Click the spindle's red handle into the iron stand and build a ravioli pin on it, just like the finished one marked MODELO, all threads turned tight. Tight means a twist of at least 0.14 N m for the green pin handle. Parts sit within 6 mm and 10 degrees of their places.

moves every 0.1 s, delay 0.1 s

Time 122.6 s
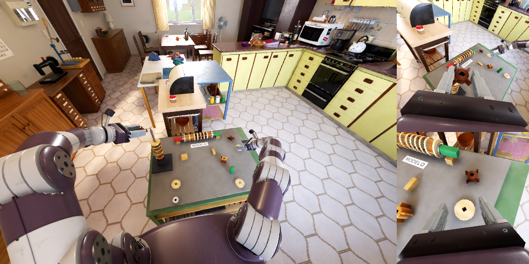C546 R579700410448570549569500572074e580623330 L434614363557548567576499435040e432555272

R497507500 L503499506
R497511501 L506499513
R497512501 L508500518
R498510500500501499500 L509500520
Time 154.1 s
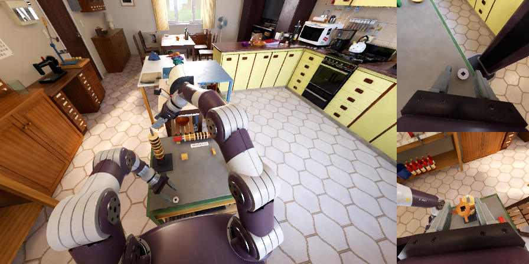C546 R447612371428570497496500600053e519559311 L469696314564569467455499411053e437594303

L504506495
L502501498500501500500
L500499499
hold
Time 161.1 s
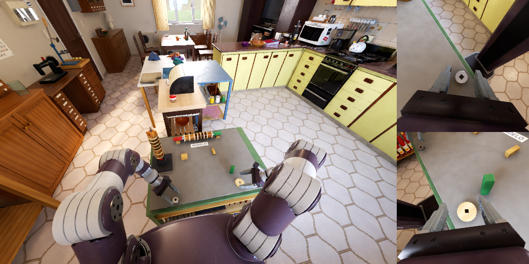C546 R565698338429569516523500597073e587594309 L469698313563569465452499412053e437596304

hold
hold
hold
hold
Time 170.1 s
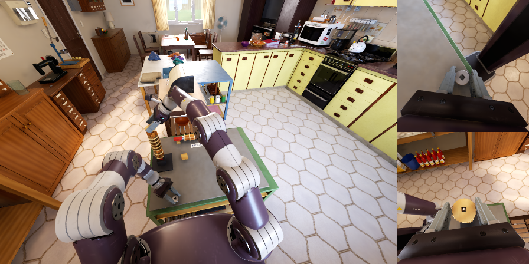C546 R435622373430570483477500597056e510575323 L471698313564570468455500411035e438593302

R501507499 L488452513499490499500
R501507499 L484447518500488499500
R501504499500500500517 L482447521500486500500
L481446522499484500500
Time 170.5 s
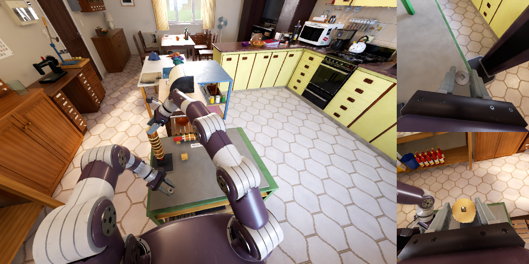C546 R435625373430570483477500597056e510576323 L465678319568570479470500405035e434578294

R501500499 L480445522499483499500
L480446523500483499500
R501499499 L479446525500482500500
R505497500 L480447528500480500500
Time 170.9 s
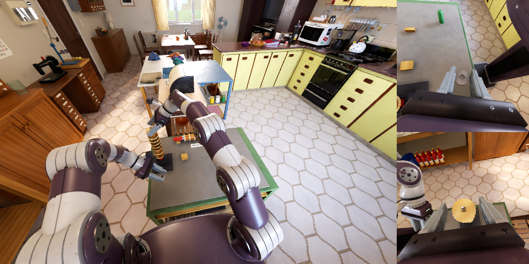C546 R435625374430570483477500597073e510576323 L456656329571570496495500400035e433565285

R511497501 L480450532500478499500
R519496502 L479452537500475499500
R527497503 L479455541500472500500
R535500503500502500500 L479457543501470500500
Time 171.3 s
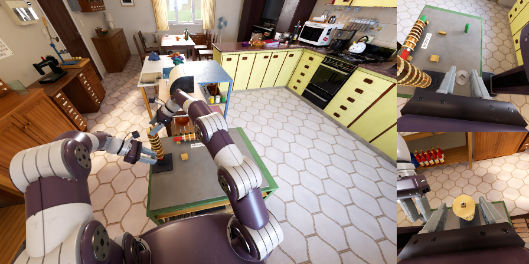C546 R441624375430570483477500597073e514573323 L447635343569569519528499404035e433558279

R543505501500503500497 L479458542501469500500
R547512497500504500500 L481463537501472500500
R548519494500506500500 L485470530501477500500
R549524492500507499500 L489479522501484500500
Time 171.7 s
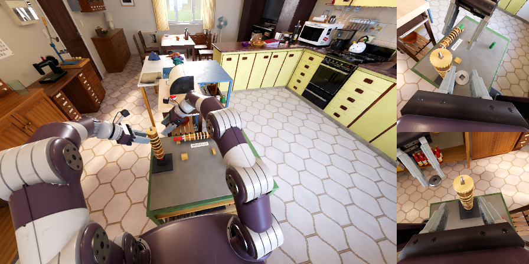C546 R458628375429569487482500598070e524566319 L438619360556569545564499423035e434553276

R550527490500507499495 L492486515501489500500
R550528490500507499500 L496493507
R550528490500508499500
R550528490500508499500
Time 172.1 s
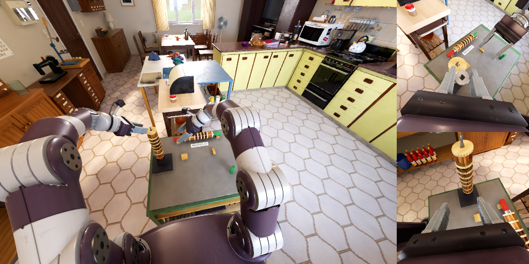C546 R479639371428569496493499600065e534563315 L435615365550569553573499432035e434553276

R550528490500508499496 L501499499
R549528490499507499500
R551529490499507499497
R550529490500507499500
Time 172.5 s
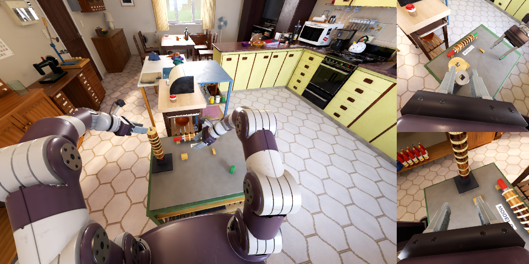C546 R500651367428569504505500600058e543565314 L435615366550569553573499432035e434553276

R549528490500508499500
R550529490500508499500 L500499499500499500500
R550529490500508500496
R550529490500508500500
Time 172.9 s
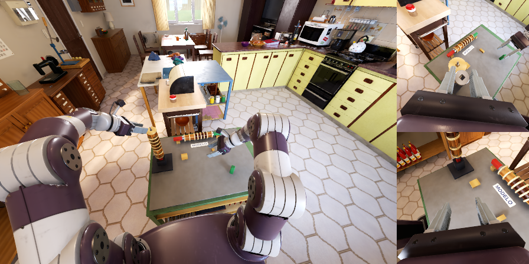C546 R521663364429569512516499599054e555570315 L435615366550569553574499432035e434553276

R550528491500508499497
R550528491499508499500
R547527491499507499500
R541524492500506499500
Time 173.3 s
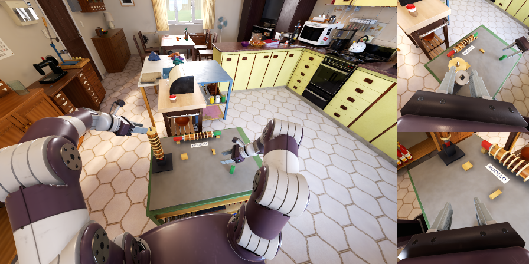C546 R542675360430569520527500596051e568578315 L435615366550569553574499433035e434553276

R534520493500505499500
R526514495500504499500
R517509497500503499500
R508504499
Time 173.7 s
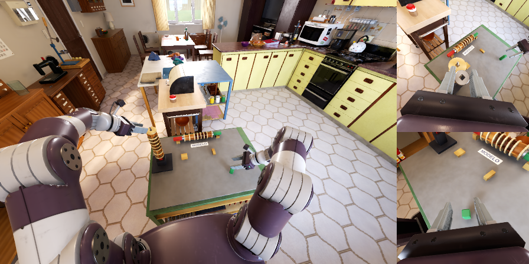C546 R555683357432569524534500594051e575583314 L435614366549569553574499433035e434553276

hold
hold
hold
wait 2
R498499499 L499499498
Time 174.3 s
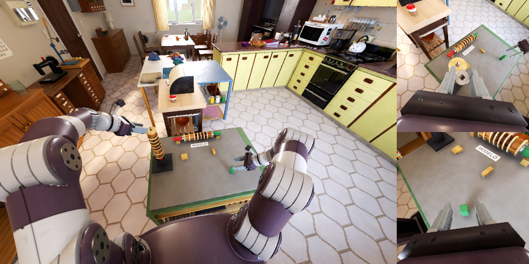C546 R556684358433570525534500594051e576583314 L435615366549569553574499433035e434553276

hold
hold
hold
R499504499 L502499503
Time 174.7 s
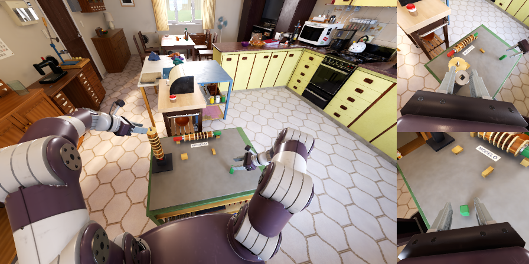C546 R556684357433570525534500594051e576583314 L435615365549569553574499433035e434553276

R498510499 L504500508
R497517500 L507500515
R496523500 L509500520
R496524499 L509502520
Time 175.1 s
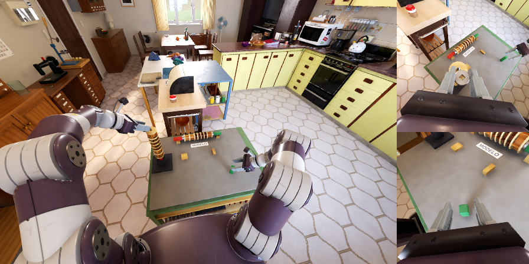C546 R554691358433570524534500594051e576589317 L438615372549569552574499432035e434554280

R497520499 L507504515
R498513499 L503505507
R499507499500501500465 L501506501
R500502499 L500506499
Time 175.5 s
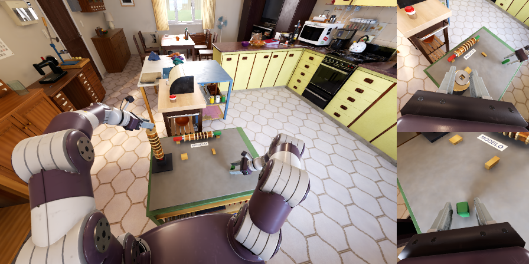C546 R553697358433570525535500594040e577594318 L440617376549569553574499432035e434556284

L499504499
L499502499
hold
R499499499500500500492
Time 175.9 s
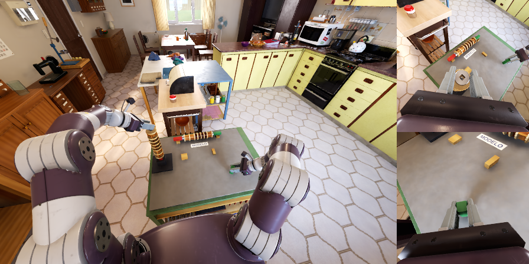C546 R553698358433570525535500594023e577595318 L440619376549569553574499433035e434557284

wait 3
R500499499500500500527 L499501499
R500498499 L500503499
R500494499 L500505499
R499488499 L500506498
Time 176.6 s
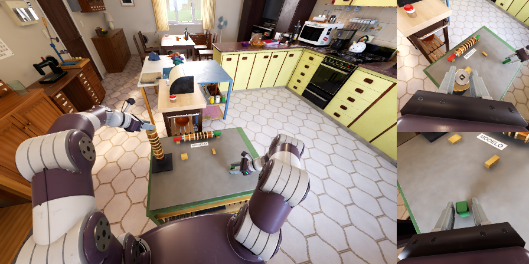C546 R554697357433570525535500594050e577594318 L440620376549569553574499433035e434557285

R500478499 L499506498
R502471498 L499504499500500500517
R508468496
R512468494
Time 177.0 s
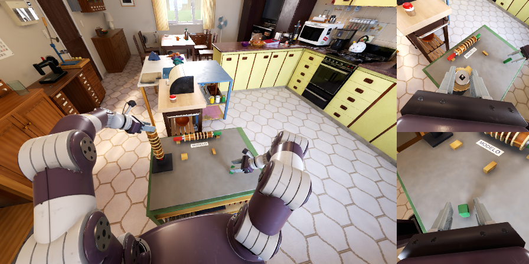C546 R555688357433570525535500594050e576585315 L440622376549569553574499432052e434558285

R512475494
R509483495 L499499498
R505491497 L497498495
L493497492
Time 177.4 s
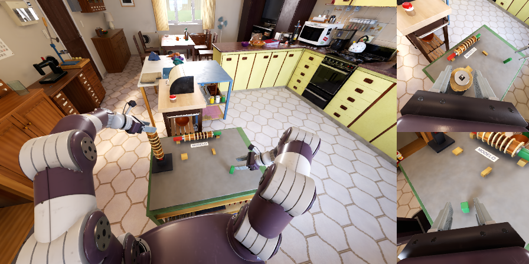C546 R559679356433570525535500594050e577579311 L440622376549569553574499432052e433558285

L487495486500501500500
L482494479500502500500
L476494472500503500500
L471495465500506500500
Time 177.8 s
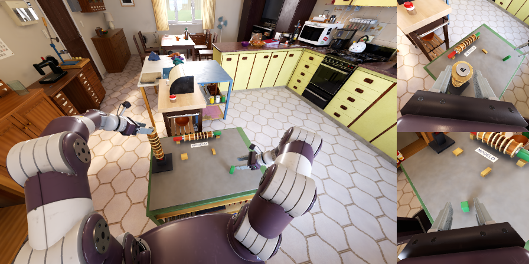C546 R559678355433570525535500594050e577580311 L434620370550569552573499431052e431556280

L467497460500510500500
L466500458499512500500
L464501457499514500500
L465502457499515500500
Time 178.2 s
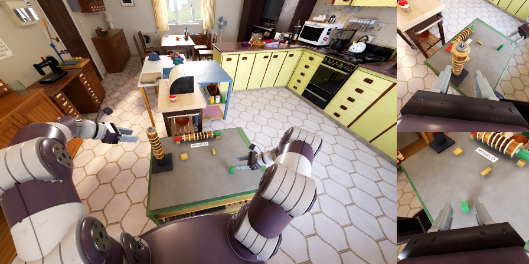C546 R559678356433569525535500594050e577580311 L420619354557569545562500422052e424556276

L470502462500513500500
L475501468500511500500
L483500476499508500500
L489501484499506500500
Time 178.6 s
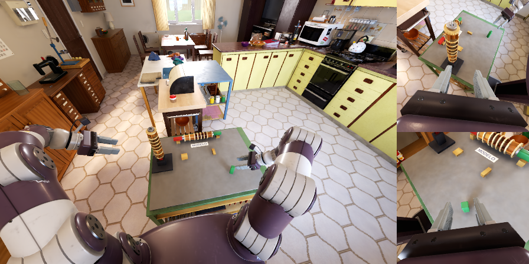C546 R559678356433570525535500594050e577580311 L408620339564569535548500412052e418557274

L494500492
L498500497
hold
hold
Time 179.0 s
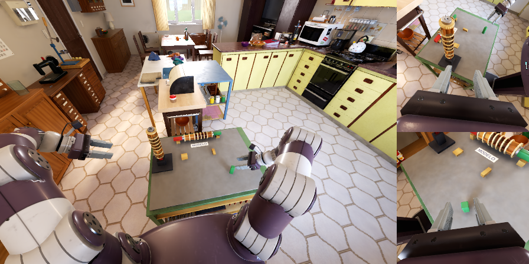C546 R559678356433570525535500594050e577580311 L406620336565569532545499411052e416558274

hold
hold
R498503500
R495509501500499500500
R492516501
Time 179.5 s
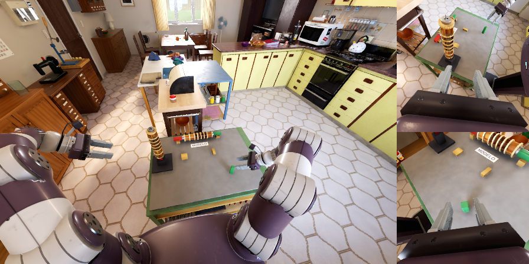C546 R559680356433570525535500594050e577581312 L406620336565569532545499411052e416558275

R490522502500498500500
R490526502
R492527502
R495524501 L500499498
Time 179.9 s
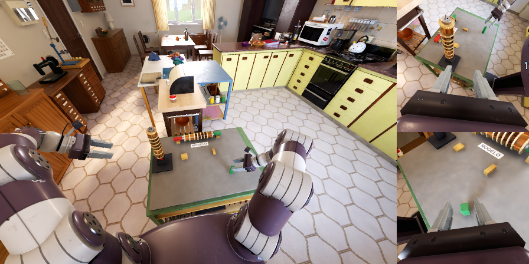C546 R555690357432570523532501595050e577590317 L406620336565569532545499411052e417558274

R497520500
R499513500
R499507499
hold
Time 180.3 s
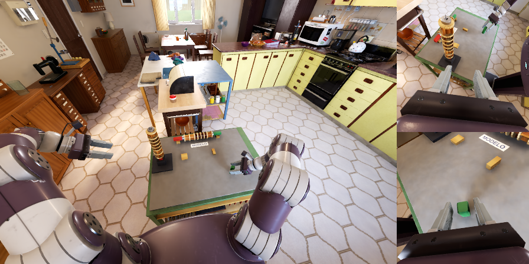C546 R554697357432570523533501595050e577595319 L406620336565569532545499411052e416558274

hold
hold
R500499499500500500467
hold
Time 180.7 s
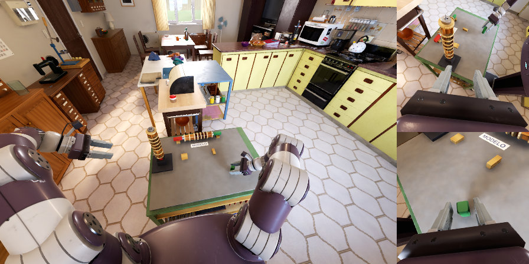C546 R553698357432570523533501594047e577595319 L406620336565569532545499411052e417558274

hold
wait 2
R500499500501500500493
hold
hold
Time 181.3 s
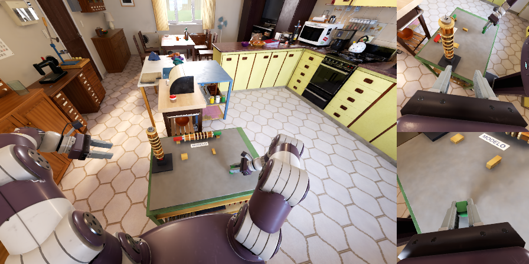C546 R553698357432569523533500595023e577595319 L406620336565569532545499411052e416558274

R500499499500500500527
R500498499
R499494499
R500488499
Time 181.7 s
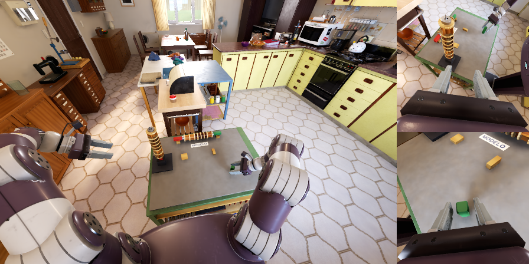C546 R553697357432570523533500595050e577594318 L406620336565569532545499411052e416558274

R501479499
R503471498
R507467496
R512468495
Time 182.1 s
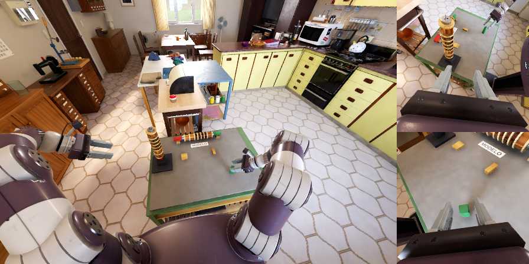C546 R555686357432570524533500594050e576585315 L406620336565569532545499411052e417558274

R513475495
R511483496
R505492497
hold
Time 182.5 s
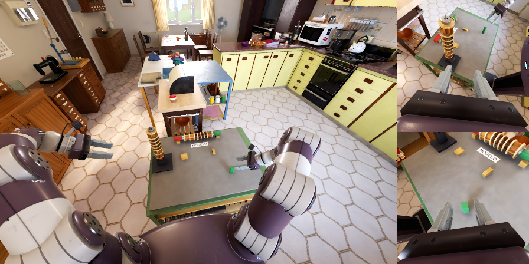C546 R559679355432570523533500594050e577580312 L406620336565569532545499411052e416558275

hold
hold
R498503500
R496508501
R493516502
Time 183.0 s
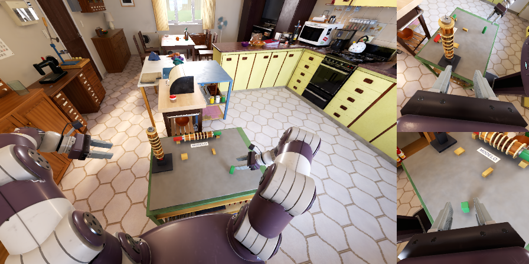C546 R558680356432569523533500595050e577581313 L406620336565569532545499411052e416558275

R491522502500501500500
R491526502
R492527502
R494524501
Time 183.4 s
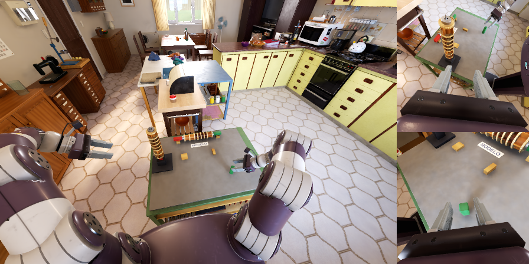C546 R555691357432569524533500594050e577590317 L406620336565569532545499411052e417558274

R497520500
R499512500
R499507499
hold
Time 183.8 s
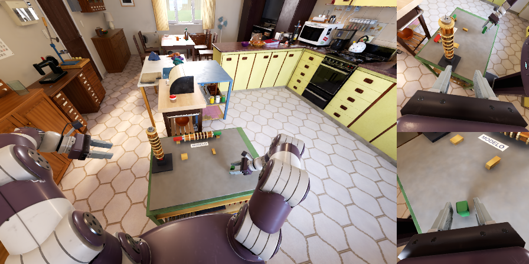C546 R554698357432569524533500594050e577595318 L406620336565569532545499411052e416558274

hold
hold
R500499499500500499467
hold
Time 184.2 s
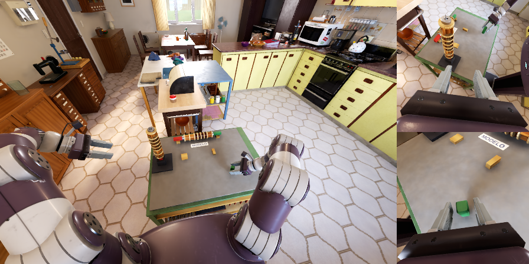C546 R554698357432570524533500594038e577595318 L406620336565569532545499411052e416558274

R500499499500500500500
hold
hold
R501499499500500500493
hold
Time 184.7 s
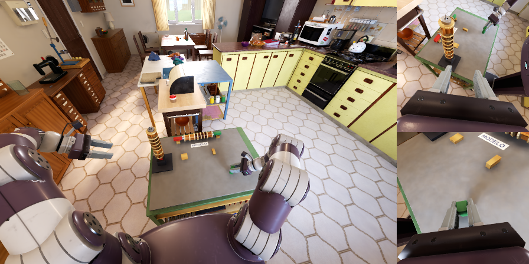C546 R554698357432570524533500594023e577595318 L406620336565569532545499411052e416558274

hold
hold
R499494499
R498488500
R493480500
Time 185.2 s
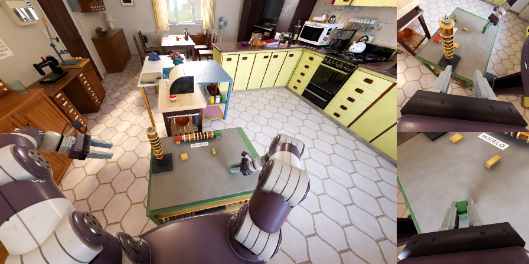C546 R554696357433570524533500594023e577593318 L406620336565569532545499411052e416558274

R487474501500498500500
R477467502500497500500
R468462503500496501500
R459460504500495501500
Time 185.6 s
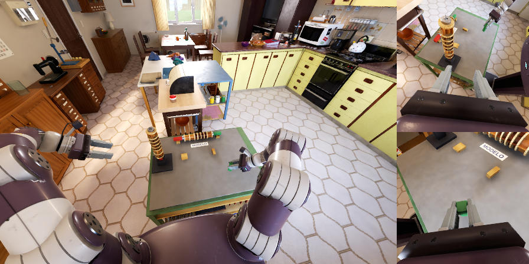C546 R546685358432570522531500595023e569581316 L406620336565569532545499411052e416558274

R454460505500494501500
R451461505500493501500
R451461505500493501500
R451461506500494501500
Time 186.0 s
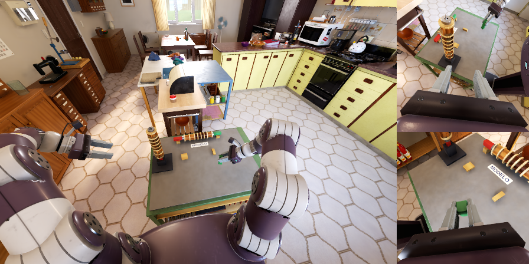C546 R527669361431570516523500597023e555569313 L406620336565569532545499411052e417558274

R451461505500494501500
R450461505501494501500
R450460505501494501500
R451461506500494501500
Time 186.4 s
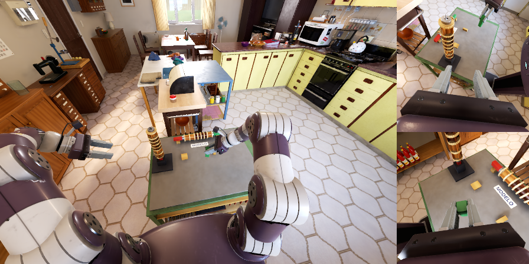C546 R506653363430571511514500599023e543561309 L406620336565569532545499411052e417558274

R452461506500494501500
R451460506500494501500
R451460506500494501500
R451461506500494501500
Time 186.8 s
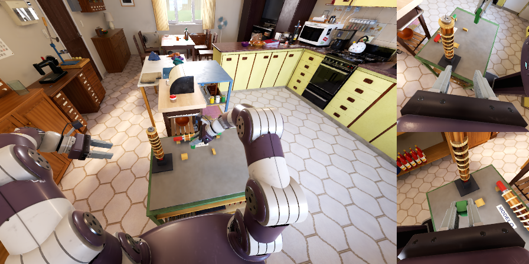C546 R486637366429571504506500600023e535556307 L406620336565569532545499411052e417558274

R451461506500494501500
R451461506500494501500
R451461506501494501500
R451461506501494502500
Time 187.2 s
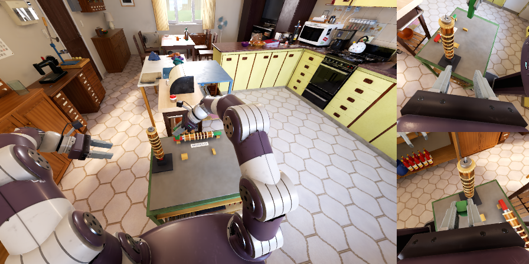C546 R465621369429571498497500600023e526556309 L406620336565569532545499411052e417558274

R452463506500494502500
R452471506500494501500
R453480505500494501500
R458490503500494501500
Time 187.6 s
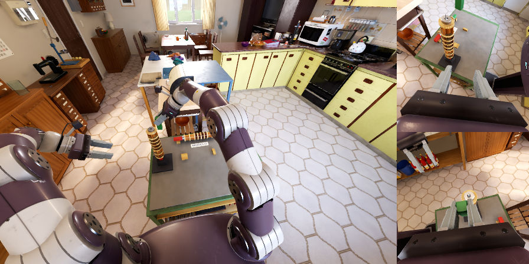C546 R444607371430570491488500599023e515564316 L406620336565569532545499411052e417558274

R464497503501495501500
R475502502501497501500
R484504501500498501500
R493503499
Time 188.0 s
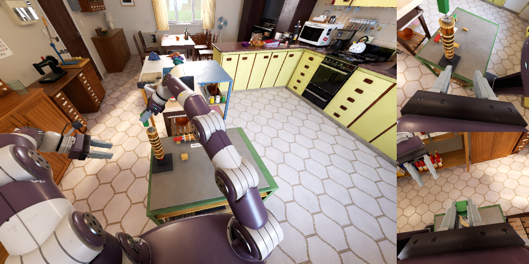C546 R431606372430570487481500598023e507575322 L407621336565569532545499411052e418558274

hold
hold
hold
hold
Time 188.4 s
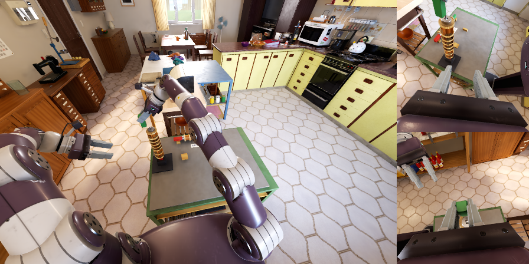C546 R429607372430570486481500598023e506575322 L407620336565569532545499411052e417558274

hold
hold
R503499499
hold
R503499499
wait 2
